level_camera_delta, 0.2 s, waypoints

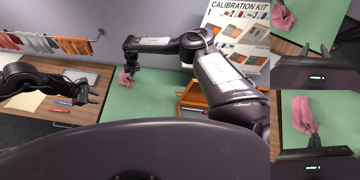R -23 584 443, -2 100 6, 98 1 20, 2. L -217 477 198, 45 89 9, 18 1 -98, 40. Base. Head -6 62. Camera 712, 0 88 47, 100 0 0

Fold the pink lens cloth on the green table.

R504465494499494500498 L509506509503497489500 B500500500
